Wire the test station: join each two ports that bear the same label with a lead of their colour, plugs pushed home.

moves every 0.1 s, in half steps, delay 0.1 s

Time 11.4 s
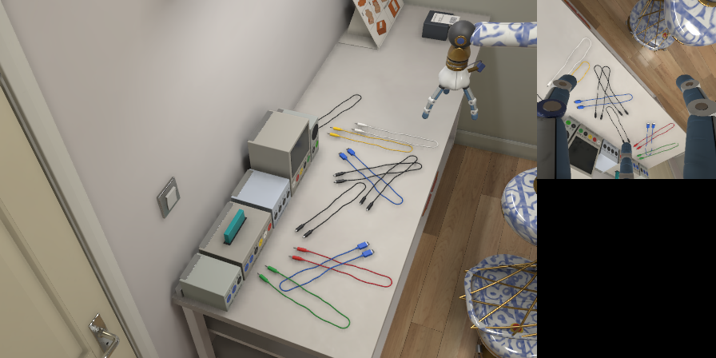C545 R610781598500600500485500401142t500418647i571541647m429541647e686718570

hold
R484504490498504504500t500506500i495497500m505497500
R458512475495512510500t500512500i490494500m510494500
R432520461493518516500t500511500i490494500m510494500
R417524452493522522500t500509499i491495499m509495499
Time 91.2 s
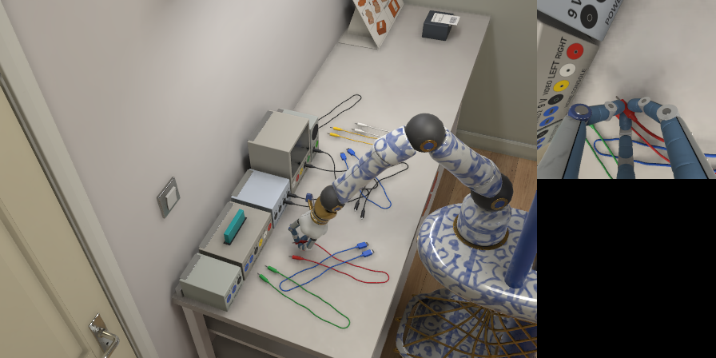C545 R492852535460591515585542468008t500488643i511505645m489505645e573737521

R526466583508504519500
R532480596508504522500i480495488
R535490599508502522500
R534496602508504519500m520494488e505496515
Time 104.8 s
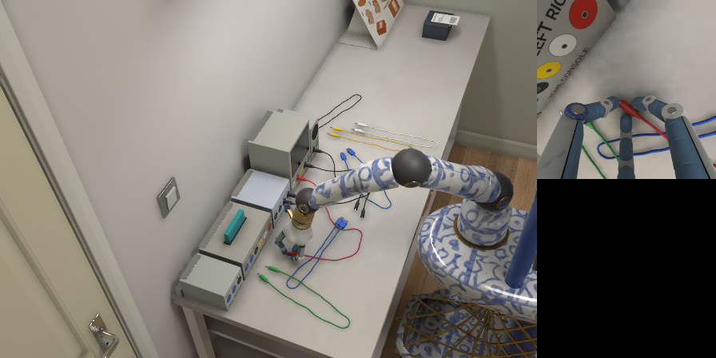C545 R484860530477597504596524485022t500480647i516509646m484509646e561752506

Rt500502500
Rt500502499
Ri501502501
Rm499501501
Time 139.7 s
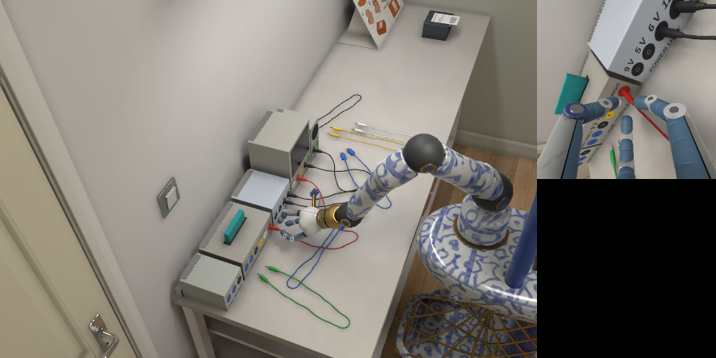C545 R480845545426557535552582476025t500479647i518510646m482510646e570742509

R503484497491500484500
R502494499
R500500500500500497500
hold
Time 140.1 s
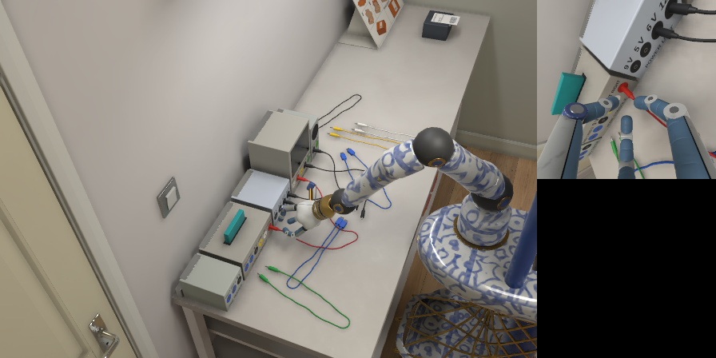C545 R481842544434568531561573471025t500479647i518510646m482510646e574738508

hold
hold
R497498500
R493496498504498502500
R485494497507496502500e494502500
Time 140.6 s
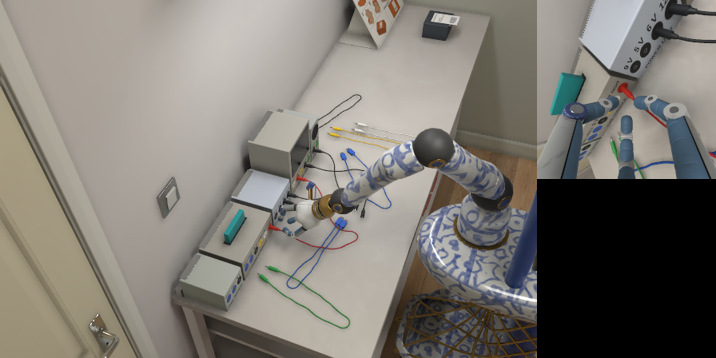C545 R481842544434568531562573471025t500479647i518510646m482510646e574739508

R476490497510494502500e491504505
R468486496513492502500e491506505
R458480491517492504500e488510505
R449472486516496507500e485512507
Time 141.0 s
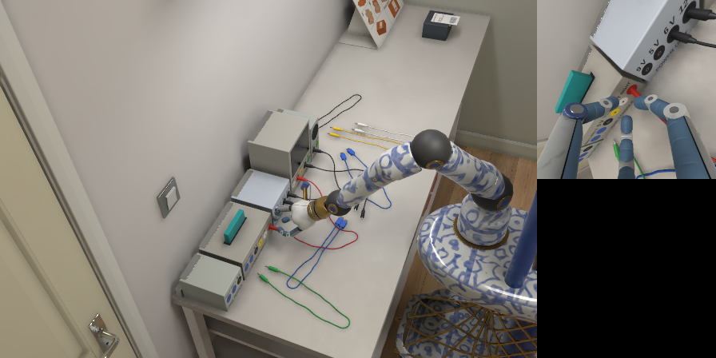C545 R476840544432565533562576479025t500479647i518510646m482510646e573740508

R442466481515502511500e481514508
R441464474510510512500e479516510
R448468470505518509500e478518511
R464476467497526503500e478520511
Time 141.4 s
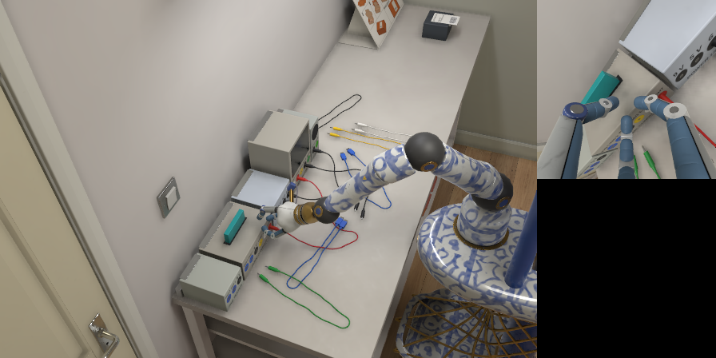C545 R464833540428557541556581487025t500479647i518510646m482510646e569743509

R485490460489530493500e479520510
R501504449481528484500
R515516437475526477500
R527520424468526472500
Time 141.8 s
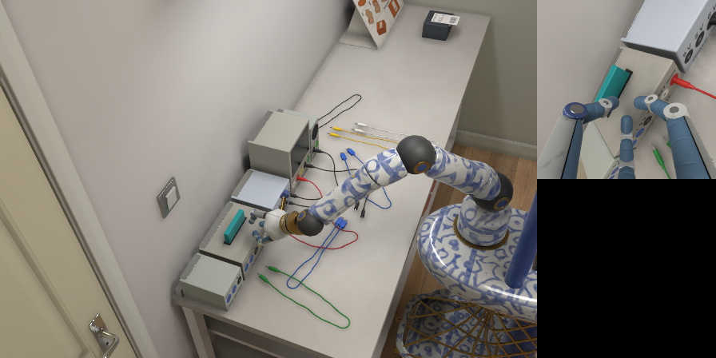C545 R459831531440563550555577469025t500479647i518510646m482510646e564747512

R538520415463522469500
R543512408460516468500
R540506411461512470500
R534500423467508473500
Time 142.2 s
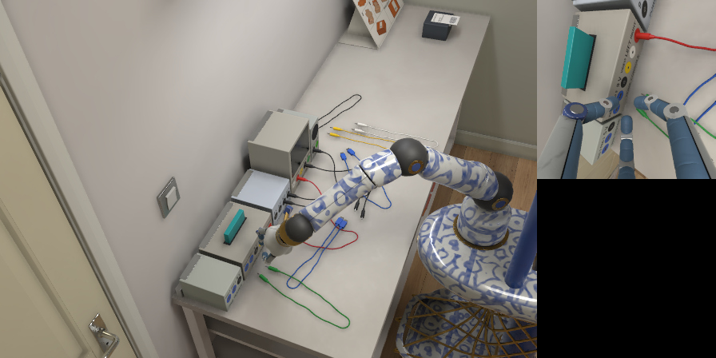C545 R467835513464585539563553443025t500479647i518510646m482510646e561751514

R527496443475504480500e494506502
R517496464482502489500
R508498485
R502500499497502497500
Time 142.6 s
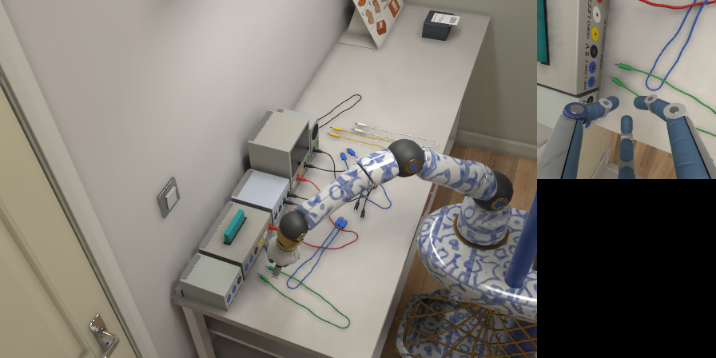C545 R474835499478595522566531432025t500479647i518510646m483510646e559752515

hold
R500500500500500500500
R500500500t500502500i499499500m501499500
R493512504t500504498i495497498m504497498
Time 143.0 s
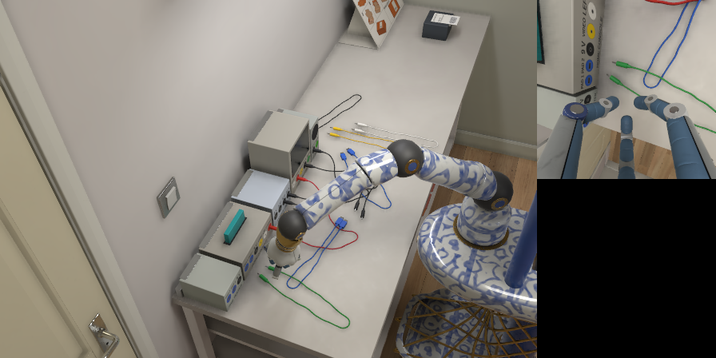C545 R474835498480596521566529431025t500479647i518510646m483510646e559752515

R484530509t500501500i499500500m500499500
R478546514t500504499i495497498m505497498
R475550514t500510496i488493494m512493494
R479548513t500501500i499500500m501500500
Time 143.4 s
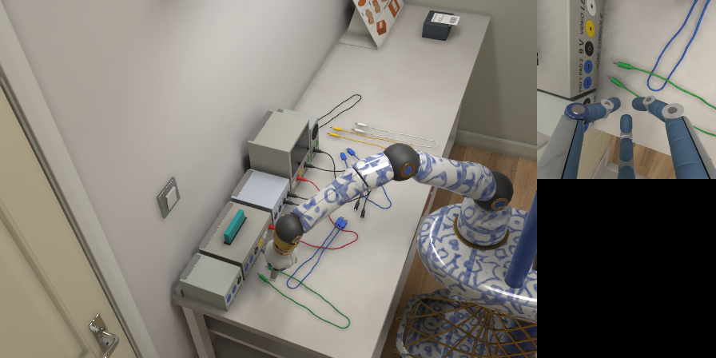C545 R471841500480596521566530431019t500482646i515509646m485509645e556757515

R485540510t500496502i504503503m496503503
R492524506
Ri504502502
hold
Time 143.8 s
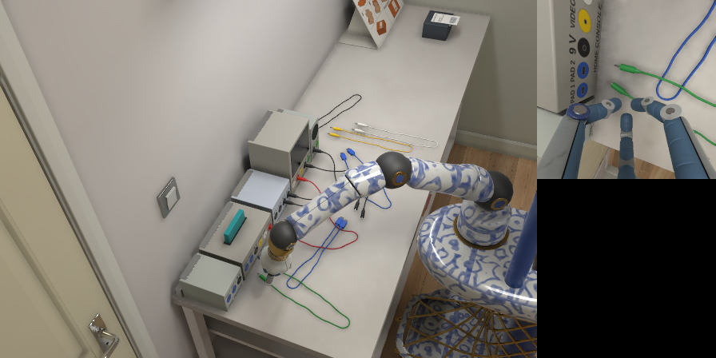C545 R467849502480596521566530431018t500483646i514509646m486508646e552763515

hold
R488522513
R474542525499502498500
R473546523
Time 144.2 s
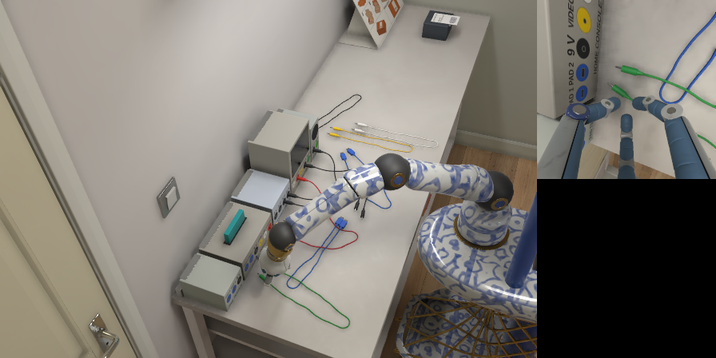C545 R466853504480596521566529431020t500482647i516509647m485509647e552764516

R482538516
R492526506498500501500
R497516503
R500508500
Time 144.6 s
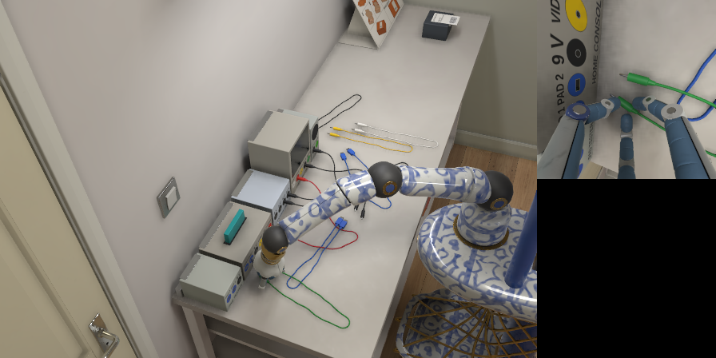C545 R462860507480596520566528430020t500482647i516509647m485509647e548773517

R500504500
R497504503
R497504505t500499500
R497504505
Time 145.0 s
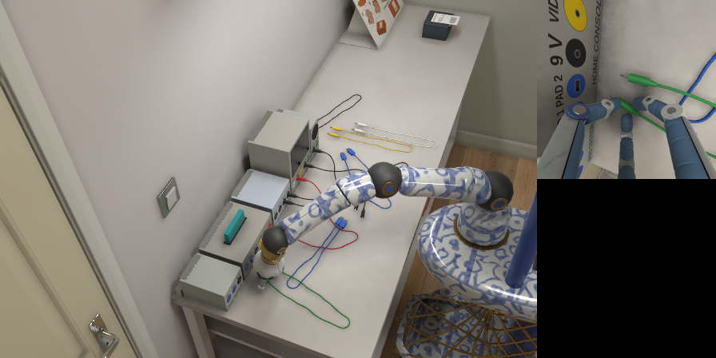C545 R462860507480596521566529430020t500483646i516509647m485509647e548773517

R497504503
R497504503t500497501
Ri501500500m499500500
hold
